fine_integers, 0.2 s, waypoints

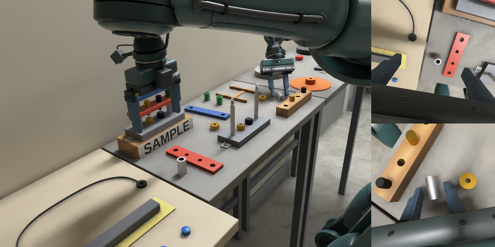R 411 -271 21, -38 44 -81, 76 66 0, 38. L 431 289 152, 0 0 -100, 0 -100 0, 110. Base. Camera -59 717 456, 61 -65 -45, -75 -66 -7
41056,-27076,2120,-10607,-23229,-3396,3767,43088,28867,15246,31411,1,7,11000,0,0,0

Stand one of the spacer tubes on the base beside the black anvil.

41053,-27076,1622,-10628,-23246,-3402,3767,43080,28885,15233,31412,3,9,11000,3,-3,-2
